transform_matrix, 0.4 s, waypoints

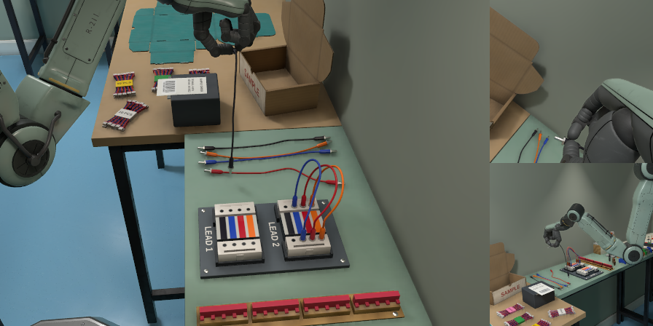R 480 283 233, 27 0 -96, 96 5 27, 0, tips 22 43 130, 25 65 131, 8 54 76, -13 51 68. Base. Camera 416 -525 633, 8 77 -64, 100 -9 1
matrix: -0.045 0.963 0.266 0.480 0.999 0.047 -0.002 0.283 -0.014 0.265 -0.964 0.233; gripper: 0.000; thumb: 0.022 0.043 0.130; index: 0.025 0.065 0.131; middle: 0.008 0.054 0.076; ring: -0.013 0.051 0.068
base: 0.000 0.000 0.000

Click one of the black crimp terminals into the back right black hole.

matrix: -0.439 0.849 0.293 0.480 0.882 0.470 -0.042 0.261 -0.174 0.240 -0.955 0.255; thumb: 0.023 0.054 0.125; index: 0.027 0.055 0.125; middle: 0.008 0.055 0.076
